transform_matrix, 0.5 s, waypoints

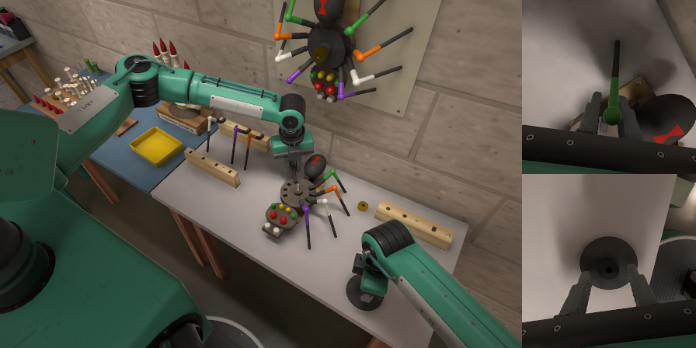R 441 -319 43, 0 0 -100, -97 -25 0, 48. L 642 2 73, -2 -2 -100, 67 -75 0, 21. Base. Camera 103 -323 801, 50 41 -76, 56 -82 -8
right matrix: 0.249 -0.968 0.000 0.441 -0.968 -0.249 0.003 -0.319 -0.003 -0.001 -1.000 0.043; gripper: 0.048
left matrix: 0.745 0.667 -0.015 0.642 0.667 -0.745 -0.017 0.002 -0.023 0.002 -1.000 0.073; gripper: 0.021
base: 0.000 0.000 0.000

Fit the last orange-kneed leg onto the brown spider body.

right matrix: 0.249 -0.968 0.000 0.441 -0.968 -0.249 0.003 -0.319 -0.002 -0.001 -1.000 0.043
left matrix: 0.740 0.673 -0.015 0.641 0.673 -0.740 -0.015 0.001 -0.021 0.001 -1.000 0.106
